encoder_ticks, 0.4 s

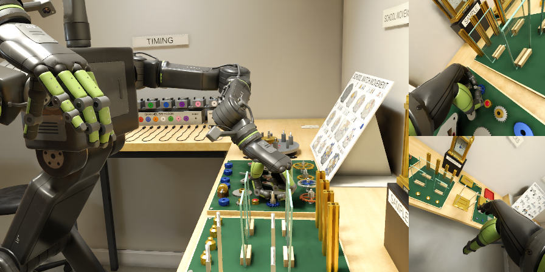R joints -16 79 58 116 86 -97 16, 350 -458 254, 0 0 -100, 100 0 0, 96, tips 15 -12 123, 21 106 124, 4 106 125, -13 107 122, -28 104 102. L joints 83 17 -99 96 41 -66 78, 529 -34 12, 7 -2 -100, -97 25 -8, 7, tips 17 -31 106, 18 -63 108, 6 -44 74, -10 -40 66, -21 -39 60. Torso joints 428. Base. Camera 683 -835 344, -36 91 -21, 93 35 -5
1870,2950,2711,3363,3030,939,2235,96,15,-12,123,21,106,124,4,106,125,-13,107,122,-28,104,102,2991,2241,926,3138,2514,1292,2937,7,17,-31,106,18,-63,108,6,-44,74,-10,-40,66,-21,-39,60,428,0,0,2048

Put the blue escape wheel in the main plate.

1870,2950,2711,3363,3030,939,2235,96,15,-12,123,21,106,124,4,106,125,-13,107,122,-28,104,102,2991,2240,926,3134,2515,1295,2934,0,17,-36,106,19,-54,108,6,-44,74,-9,-40,66,-21,-39,60,428,0,0,2048
